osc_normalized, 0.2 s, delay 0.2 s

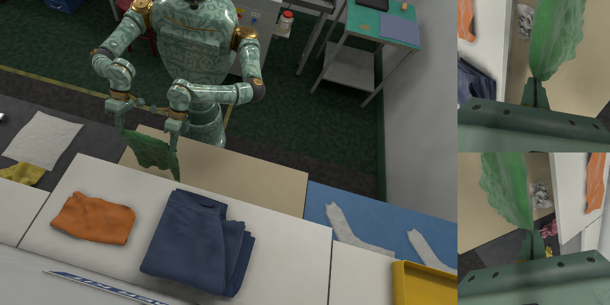R 636 -98 367, 56 0 -83, 83 0 56, 3. L 636 111 352, 55 0 -83, -83 1 -55, 3. Base. Camera 1037 349 1198, -46 -3 -89, -26 96 10

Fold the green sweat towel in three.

[-0.051, 0.000, -0.093, 0.010, 0.097, 0.000, 0.97, -0.052, 0.000, -0.106, 0.009, 0.097, -0.004, 0.99, 0.000, 0.000, 0.000]
